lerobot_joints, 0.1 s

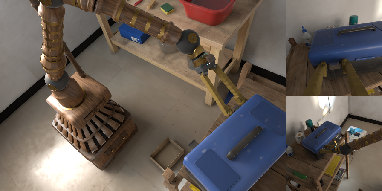R joints -26 25 95 110 -32 91, 1034 310 134, 80 -16 -58, -20 -98 0, 51. Camera 1154 -179 955, -47 32 -82, 75 64 -18
{"j1.pos": -25.5, "j2.pos": 25.0, "j3.pos": 94.8, "j4.pos": 109.6, "j5.pos": -31.6, "j6.pos": 91.1, "grip.pos": 37}

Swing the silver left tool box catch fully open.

{"j1.pos": -25.5, "j2.pos": 25.0, "j3.pos": 95.0, "j4.pos": 108.8, "j5.pos": -31.4, "j6.pos": 91.7, "grip.pos": 9}
